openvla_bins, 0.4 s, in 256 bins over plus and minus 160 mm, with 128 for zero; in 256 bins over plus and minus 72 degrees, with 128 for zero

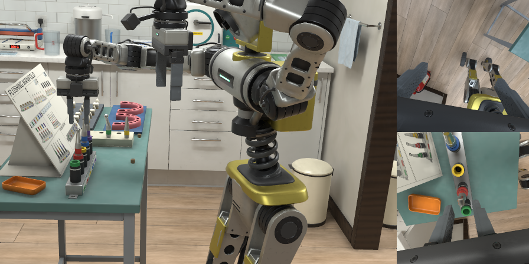R -340 -36 1476, -5 95 30, 99 2 10, 30. L -62 -91 1051, -5 95 31, -30 -30 90, 110. Base. Camera 626, 5 -95 -30

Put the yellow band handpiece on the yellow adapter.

146 105 190 129 97 119 70 128 128 128 128 128 128 255 128 128 128
